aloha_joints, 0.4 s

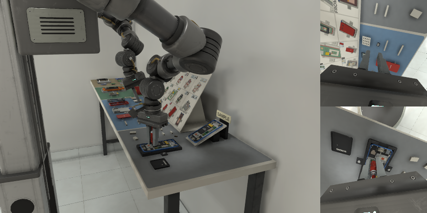R joints 62 -7 -111 92 -74 -29 156, 313 29 40, 0 0 -100, -58 82 0, 15. L joints 75 58 -123 136 -54 -57 -114, 338 348 133, 35 5 -94, -94 1 -35, 22. Torso joints 936. Base. Camera 105 -773 430, 27 92 -29, 96 -28 0
[1.313, 1.007, -2.145, 2.379, -0.944, -0.998, -1.991, 0.20, 1.082, -0.130, -1.936, 1.610, -1.296, -0.500, 2.716, 0.13, 0.936, 0.000, 0.000, 0.000]

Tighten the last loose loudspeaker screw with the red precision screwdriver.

[1.317, 1.007, -2.146, 2.381, -0.948, -0.996, -1.987, 0.20, 1.168, -0.170, -2.054, 1.637, -1.189, -0.427, 2.013, 0.00, 0.936, 0.000, 0.000, 0.000]
